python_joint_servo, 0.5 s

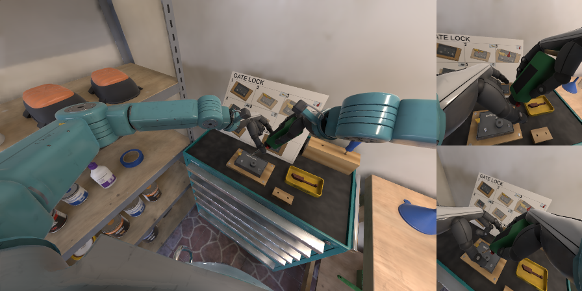R joints 108 41 -106 121 53 -60 116, 484 -77 231, 10 46 -88, 98 -21 0, 36, tips 15 20 124, 24 71 125, 6 71 125. L joints 78 33 -84 104 57 -36 86, 491 -43 198, -14 -72 -68, -98 20 0, 57, tips 15 3 125, 15 -96 125, 6 -43 74. Torso joints 446. Base. Camera 107 20 543, 66 18 -73, 26 -97 0
right.servo_j([1.892, 0.720, -1.857, 2.118, 0.930, -1.041, 2.025])
right.gripper.move(0.036)
right.move_thumb(0.015, 0.020, 0.124)
right.move_index(0.024, 0.071, 0.125)
right.move_middle(0.006, 0.071, 0.125)
left.servo_j([1.357, 0.573, -1.463, 1.807, 0.994, -0.636, 1.493])
left.gripper.move(0.057)
left.move_thumb(0.015, 0.003, 0.125)
left.move_index(0.015, -0.096, 0.125)
left.move_middle(0.006, -0.043, 0.074)
torso.move(0.446)
base.move(0.000, 0.000, 0.000)

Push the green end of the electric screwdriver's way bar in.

right.servo_j([1.896, 0.722, -1.855, 2.119, 0.935, -1.042, 2.022])
right.gripper.move(0.021)
right.move_thumb(0.018, 0.047, 0.117)
right.move_index(0.022, 0.056, 0.121)
right.move_middle(0.006, 0.056, 0.120)
left.servo_j([1.316, 0.594, -1.461, 1.919, 0.854, -0.681, 1.621])
left.move_thumb(0.015, 0.003, 0.124)
left.move_middle(0.007, -0.043, 0.074)
torso.move(0.445)
